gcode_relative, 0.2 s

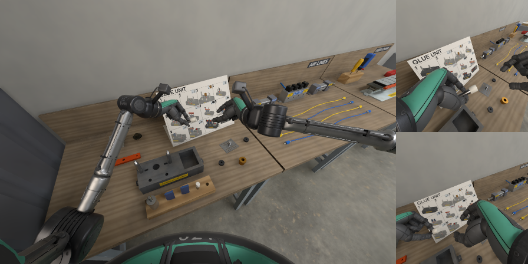R 479 -86 313, 32 63 -70, 91 -41 5, 20, tips 15 22 124, 15 71 125, 6 43 75, -10 40 66, -21 39 60. L 505 30 265, -8 -61 -79, -99 11 2, 1, tips 16 -34 124, 16 -57 126, 6 -45 67, -10 -42 59, -22 -41 54. Base. Head -2 47. Camera 82 -3 656, 68 -2 -74, -3 -100 0

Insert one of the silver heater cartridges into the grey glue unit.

T1 G91 G1 X3.1 Y7.8 Z-2.6 A4.9 B6.2 C-1.9 S20.4
T2 G91 G1 X0.0 Y0.0 Z0.0 A0.0 B0.0 C0.0 S0.0
